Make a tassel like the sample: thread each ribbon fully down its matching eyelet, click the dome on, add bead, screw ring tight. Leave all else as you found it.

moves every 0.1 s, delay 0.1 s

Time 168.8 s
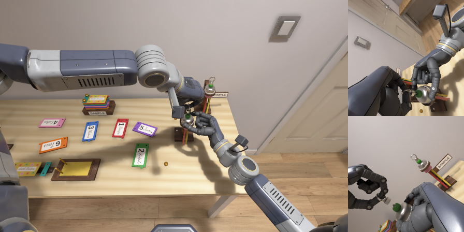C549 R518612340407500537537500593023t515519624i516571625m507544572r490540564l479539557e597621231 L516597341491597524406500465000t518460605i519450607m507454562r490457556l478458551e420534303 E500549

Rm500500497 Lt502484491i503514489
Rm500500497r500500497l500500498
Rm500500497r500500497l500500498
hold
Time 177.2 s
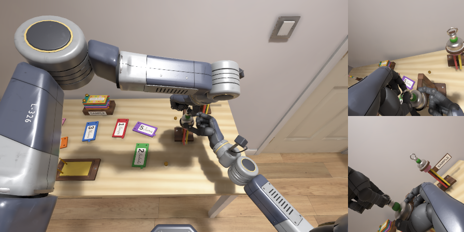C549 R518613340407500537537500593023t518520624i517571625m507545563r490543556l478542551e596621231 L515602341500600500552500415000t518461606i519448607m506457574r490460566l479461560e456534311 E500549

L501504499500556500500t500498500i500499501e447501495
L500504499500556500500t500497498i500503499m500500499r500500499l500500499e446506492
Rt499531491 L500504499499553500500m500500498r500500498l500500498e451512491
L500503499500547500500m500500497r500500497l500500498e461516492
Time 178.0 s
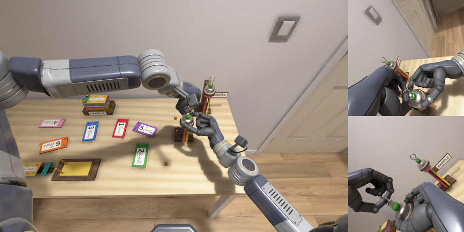C549 R518613340407500537537501593023t517520624i517571625m507545563r490543556l478542551e596621231 L516602341499600500420500440000t518460606i519448606m506456571r491459563l479460557e420542306 E500549

L500502499500539500500r499500499e503547506
L500502499500543500500t500497498i501504499m500500499e518560509
L499503499500546500500t500496498e529554509
L499503499500548500500t500498499i500501500m499500500
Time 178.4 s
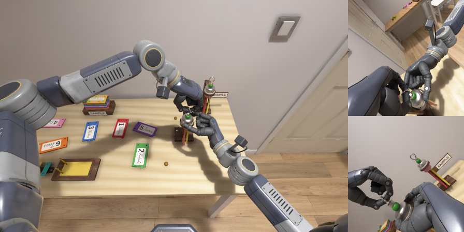C549 R518613340407500537537501593023t517520624i517571625m507545563r490543556l478542551e596621231 L517602341500600500400500498000t518460605i520449606m507456570r490459562l478460556e422562308 E500549

L499503499500549501500t499503500i499496501m500500503r500500502l500500502
L499503499500547501500t499506501i499492501m500501503
L499503499499543500500t499507502i499492502m500500503r500500502
L499502499499536500500t498507502i498492503m500500502r500500502l501500501
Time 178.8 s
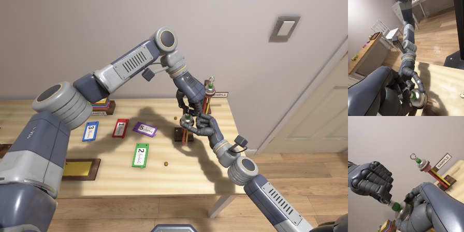C549 R518613340407500537537501593023t517520624i517571625m507545563r490543556l478542551e596621231 L517602341500600500423500564000t519461604i519445605m506457573r490459564l478460558e439567313 E500549

L499502498500528500500t497507502i498492503e533489504
L499502498500516500500t497506502i498493503l501500501
L499502498500506500500t498503501i499494503r500500501l500501501
Lt500497499i500503499
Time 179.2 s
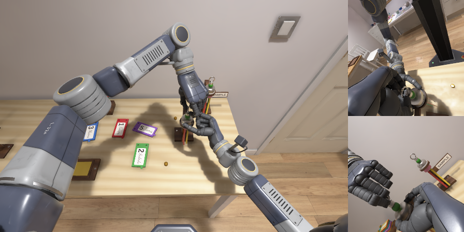C549 R517613340407500537537501593023t517520624i517571625m507545563r490543556l478542551e596621231 L517603340500600500449500586007t517469607i518437608m506457574r490459566l479460559e452563314 E500549

Lt502490495i502510495m500500497r500500498l500500498
L499499498500499500500t502485492i503515492r500500497l501500497
L500497499500490500500t502486493i503513493m500500497r500500497
L499494500500478500500t501490495i502509495m500500497r500500497l501499497
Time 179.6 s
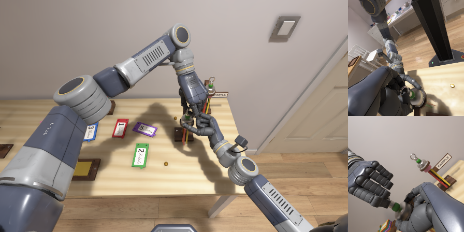C549 R518613340407500537537500593023t517520624i517571625m507545563r490543556l478542551e596621231 L517603340500600500447500585000t518463604i519444606m506457571r490460564l479461557e452564314 E500549

L498490500500465500500t501493497i500506497m500500497r500500497e463504497
L498488500500455500500t500497498i498504498m500500497r500500497l500499498e454504493
L498490499500449500500t499508503i498492504m500500505r500500502l500500502e452505489
L499489499500447499500t500509503i498491503e456498488
